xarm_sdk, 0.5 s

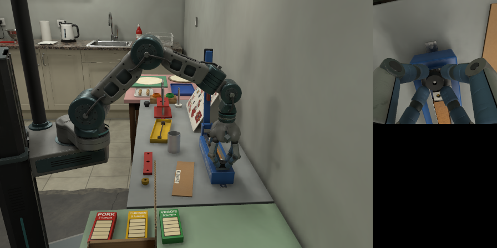R 509 -339 84, 0 0 -100, -24 97 0, 32, tips 0 -25 157, 25 0 157, 0 25 158, -25 0 158. Base. Camera -41 -1092 608, 43 82 -39, 89 -45 3
arm.set_servo_cartesian([509.5, -338.7, 83.9, 179.9, 0.0, -166.3])
arm.set_gripper_position(167)
arm.move_thumb(0.0, -25.1, 157.3)
arm.move_index(25.2, 0.0, 157.0)
arm.move_middle(0.0, 25.4, 157.8)
arm.move_ring(-25.3, 0.0, 157.5)
base.move(0.0, 0.0, 0.0)

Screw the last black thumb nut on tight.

arm.set_servo_cartesian([509.8, -339.1, 84.0, 179.9, 0.1, -198.0])
arm.set_gripper_position(50)
arm.move_thumb(0.0, -16.9, 156.0)
arm.move_index(14.6, 0.0, 155.1)
arm.move_middle(0.0, 13.0, 154.6)
arm.move_ring(-14.2, 0.0, 155.0)
